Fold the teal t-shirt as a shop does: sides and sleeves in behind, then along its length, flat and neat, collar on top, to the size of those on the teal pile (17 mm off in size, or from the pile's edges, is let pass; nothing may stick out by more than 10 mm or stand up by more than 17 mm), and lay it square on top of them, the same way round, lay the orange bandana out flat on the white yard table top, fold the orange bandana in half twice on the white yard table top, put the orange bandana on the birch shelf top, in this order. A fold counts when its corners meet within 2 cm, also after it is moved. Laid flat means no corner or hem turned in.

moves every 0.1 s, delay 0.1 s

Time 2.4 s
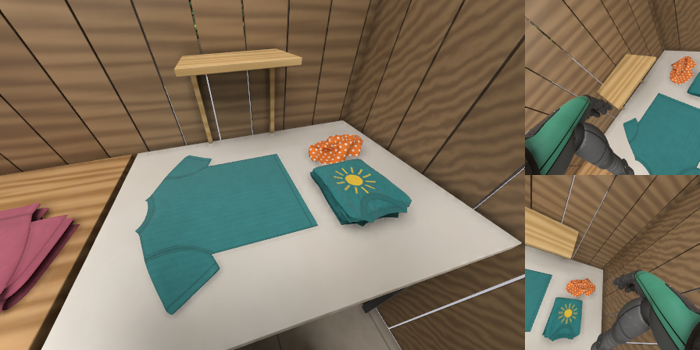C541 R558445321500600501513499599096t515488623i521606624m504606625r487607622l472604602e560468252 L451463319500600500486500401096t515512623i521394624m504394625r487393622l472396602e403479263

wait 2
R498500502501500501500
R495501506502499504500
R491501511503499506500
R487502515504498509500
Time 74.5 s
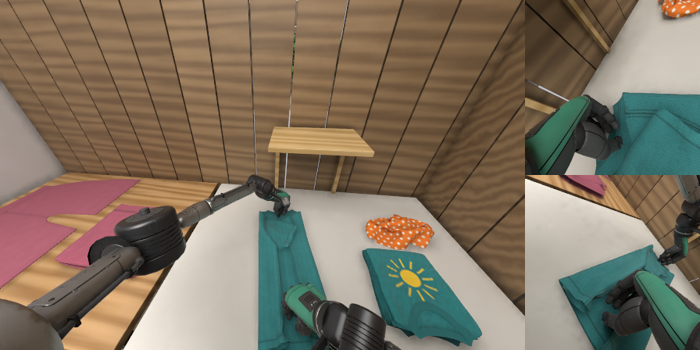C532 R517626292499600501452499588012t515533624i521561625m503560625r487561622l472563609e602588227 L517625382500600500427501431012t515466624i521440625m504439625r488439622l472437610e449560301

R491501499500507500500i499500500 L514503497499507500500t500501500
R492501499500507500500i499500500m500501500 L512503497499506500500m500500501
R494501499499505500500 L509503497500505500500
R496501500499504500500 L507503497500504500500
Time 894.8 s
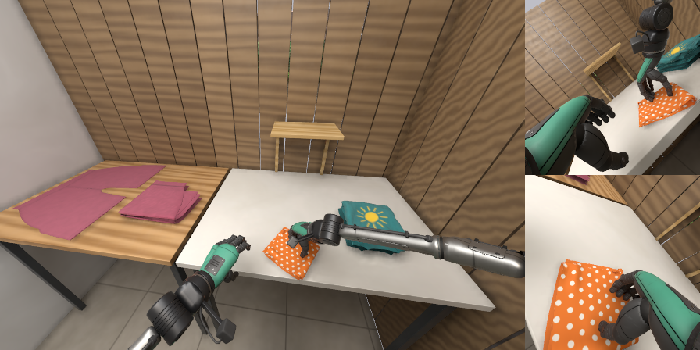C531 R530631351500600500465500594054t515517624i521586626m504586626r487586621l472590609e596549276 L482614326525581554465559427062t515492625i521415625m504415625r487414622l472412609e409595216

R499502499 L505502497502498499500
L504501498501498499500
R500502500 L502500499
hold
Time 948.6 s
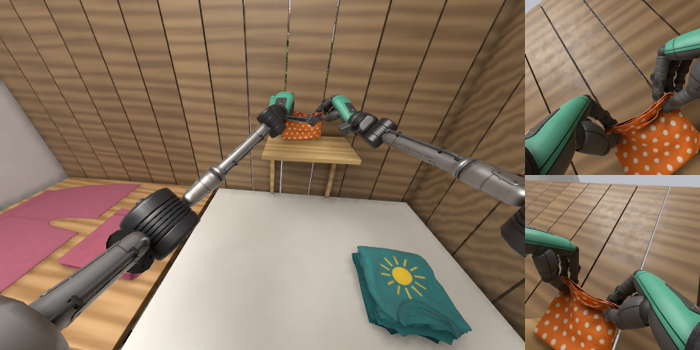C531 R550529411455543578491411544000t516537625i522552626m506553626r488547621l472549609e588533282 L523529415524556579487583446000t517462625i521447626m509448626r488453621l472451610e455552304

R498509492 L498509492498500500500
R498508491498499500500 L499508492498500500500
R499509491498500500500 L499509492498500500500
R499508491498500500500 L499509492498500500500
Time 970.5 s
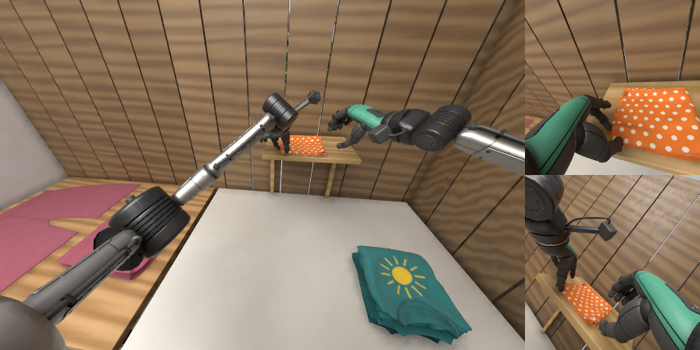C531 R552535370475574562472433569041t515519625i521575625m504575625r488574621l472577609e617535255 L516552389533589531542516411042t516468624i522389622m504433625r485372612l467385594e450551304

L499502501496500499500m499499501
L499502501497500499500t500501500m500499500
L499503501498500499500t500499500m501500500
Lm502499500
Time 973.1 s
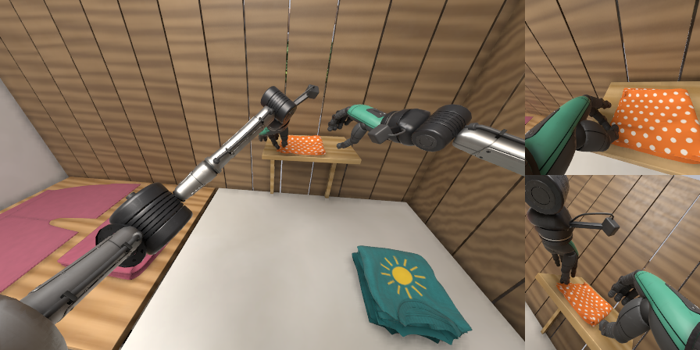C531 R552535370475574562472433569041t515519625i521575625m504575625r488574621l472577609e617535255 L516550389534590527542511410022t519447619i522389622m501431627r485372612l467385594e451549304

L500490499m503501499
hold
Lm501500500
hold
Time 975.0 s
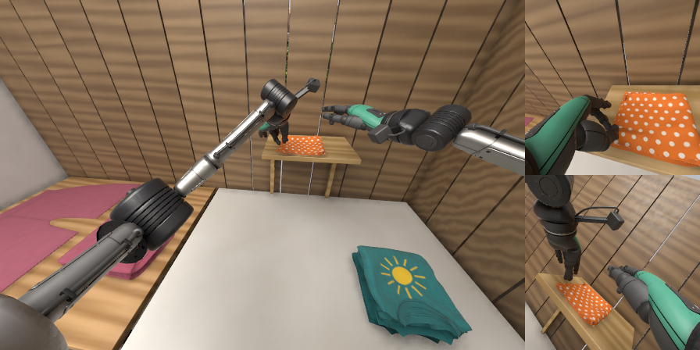C531 R552535370475574562472433569000t551591589i529626613m505572621r486586621l465593603e617535255 L516547389534590527542511410021t519447619i522389622m504433625r485372612l467385594e452547305

Rt489494503i500493503l507481458
Rt496498499m500501492l503500481
Rt499497499r500501494l501501493
Rt500498500 Lt503500501i500496498m500499500
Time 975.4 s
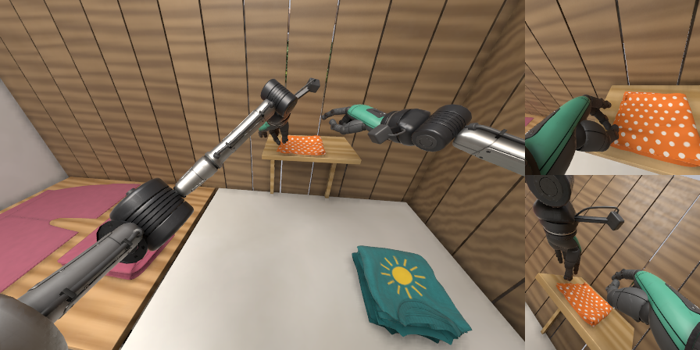C531 R552535370475574562472433569000t533580595i529611621m505540565r491536563l477537557e617535255 L516547389534590527542511410021t519447619i522389622m504433625r485372612l467385594e452547305

Rt500499500 Lt520492496i501492496m500487504r500499499
Lt536480486i503477485m500460503r499494496l499498498
Lt537468473i504472478m500432489r498489491l496497497
Lt521462464m501437480r498486488l494494493
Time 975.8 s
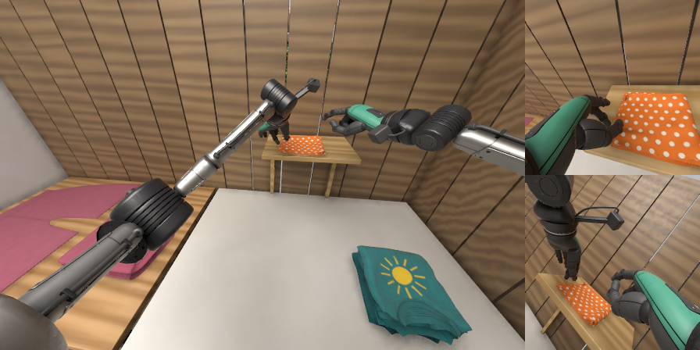C531 R552535370475574562472433569000t533578595i529610621m505541564r490537559l478538554e617535255 L516547389534590527542511410027t539440616i523379617m504417630r485370611l467385594e452547305

Lt502466466i502490490m501457475l495496495
Lt497480478m501481484r499494494
Lt497493492i501499499m500494494
Lt499504506i502503503m500524516r500508507l500501501
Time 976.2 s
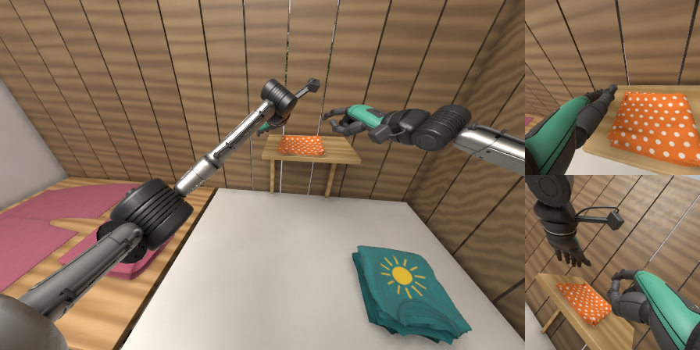C531 R552535370475574562472433569000t533578595i529610621m505541564r490537559l478538554e617535255 L516547389534590527542511410028t560399575i526360602m504350606r483357599l461380588e452547305

Lt494513515i503513511m500580517r503549523l502524515
Lt485518518i503519514m501606478r506595503l511566510
Lt477518514i502519512m501579441r507593455l516580477
Lt481511506i500515507r505554439l512555452
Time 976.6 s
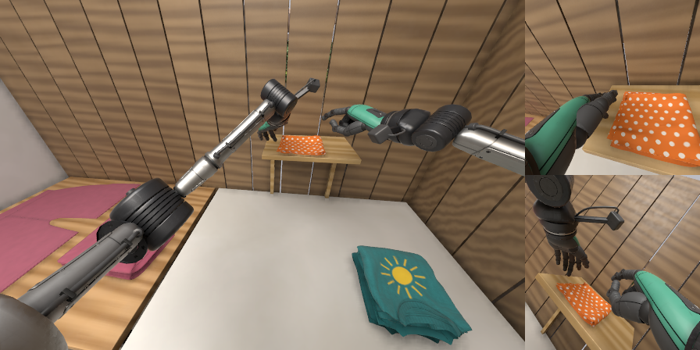C531 R552535370475574562472433569000t533578595i529610621m505541564r490537559l478538554e617535255 L516547389534590527542511410000t553409589i529375614m504429620r485408621l465408604e452547305

Lt488506502i500507502m500503474l508518458
Lt496502500i500502500m500499493
Lt499503500r500500496l501499495
R499500500499500500500 L499500499500501500500t500502500i500497498
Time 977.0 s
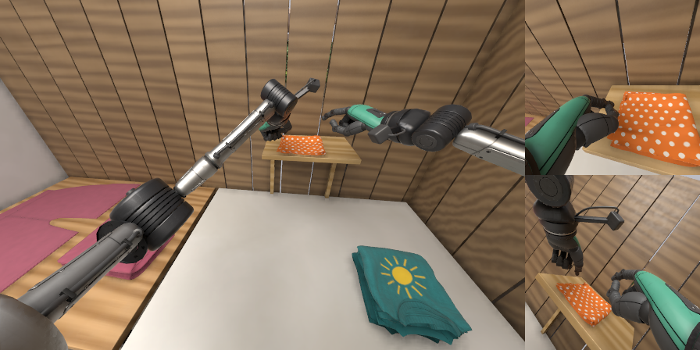C531 R552535370475574562472433569000t533578595i529610621m505541564r490537559l478538554e617535255 L516547389534590527542511410000t533420595i528393624m505460565r490462560l478463556e452547305

R498501500 L498500499500503501500i500497498r500500499
R496501501498501499500 L497499499501505502500i500497498
R494502501498501499500 L495499500502506502500i501496498
R492502501497501498500 L494499499502508503500
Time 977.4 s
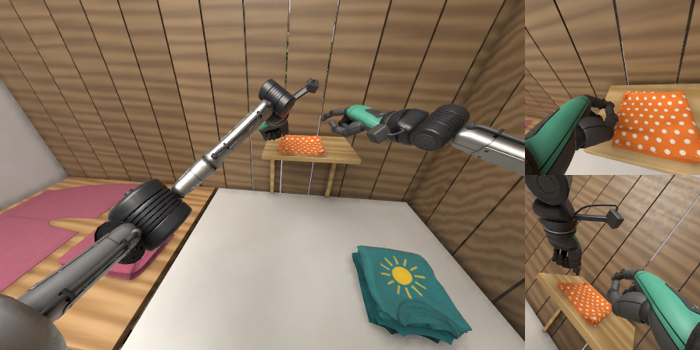C531 R551535370475575561472434570000t533578595i529610621m505541564r490537559l478538554e616535256 L516547389534590526539512409000t533422595i528394624m505459564r490463559l478463555e451548305

R491504501496501498500 L493499499502510503500i501496497
R490504501496501498500 L493499498502512504500e484501500
R489505501495501499500 L492500498502514505500i500496497
R488506501495501498500 L491499499503515505500
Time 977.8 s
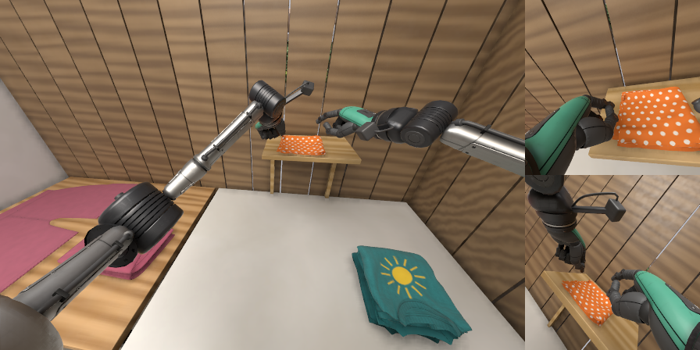C531 R548537371478579558472438573000t533578595i529610621m505541564r490537559l478538554e614534259 L513547389533591524526516405000t533422595i528394624m505459564r490463559l478463555e446549305

R487507501494501498500 L490500499503516505500
R487507502494501498500 L490499499503516505500
R487506502494501498500 L491499498503516505500
R488507501494501498500 L491499498503515505500
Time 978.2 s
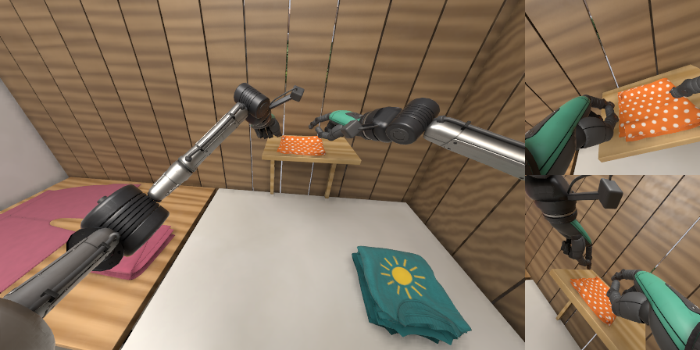C531 R543540371480584551471445578000t533578595i529610621m505541564r490537559l478538554e611533263 L509547388531593521503521402000t533422595i528394624m505459564r490463559l478463555e439550304

R489507501494501498500 L491500498503515505500
R488507502495501498500 L492500498503516505500
R488507502495501498500 L492501499503516505500
R488508502494501498500 L492502499502516505500
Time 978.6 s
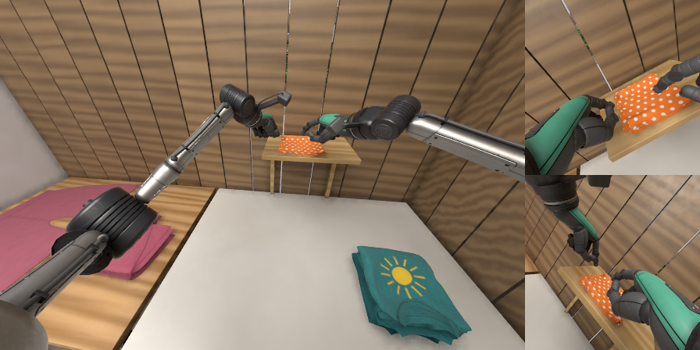C531 R538543372483588545471452583000t533578595i529610621m505541564r490537559l478538554e608532268 L506547387528594519480525405000t533422595i528394624m505459564r490463559l478463555e434551304

R489508502494501498500 L492503498502515505500
R489508501495501498500 L492504498503515505500
R489508501495501498500 L492505498503516505500
R489508501494501497500 L492506499503516505500
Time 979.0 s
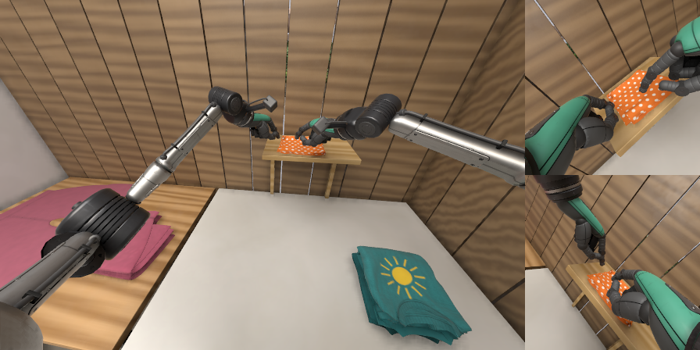C531 R534547372486592538471460587000t533578595i529610621m505541564r490537559l478538554e603532272 L503548387525595517459526413000t533422595i528394624m505459564r490463559l478463555e431551303

R489508502494501497500 L493506499503515505500
R489508502495501498500e489494509 L494506499503514505500
R491508501495501499500 L494506498502513504500
R492506501496501499500 L495506498502512504500
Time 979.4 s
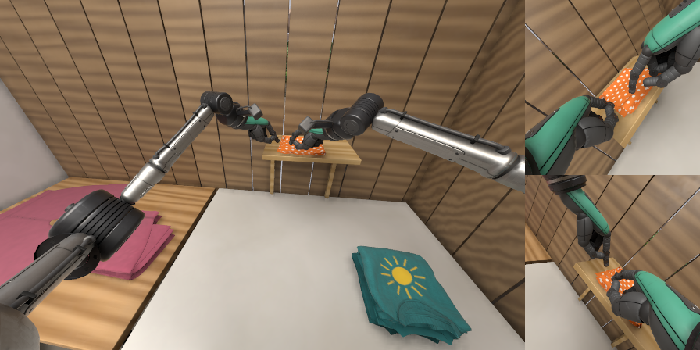C531 R530550373490595530471468590000t533578595i529610621m505541564r490537559l478538554e599530275 L500551386522596516439526425000t533422595i528394624m505459564r490463559l478463555e429551302

R493504501497501499500 L496504499502510503500
R495504501498501499500 L497503499502507503500
R497504500498500499500 L497502499501505502500
R498502500 L498502499500504501500
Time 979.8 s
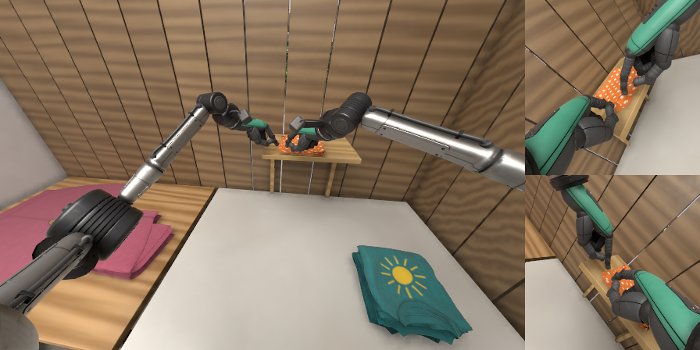C531 R527552373492596526472473592000t533578595i529610621m505541564r490537559l478538554e596529278 L498552386519597516428525435000t533422595i528394624m505459564r490463559l478463555e428551302

R499501500499500500500
hold
hold
hold
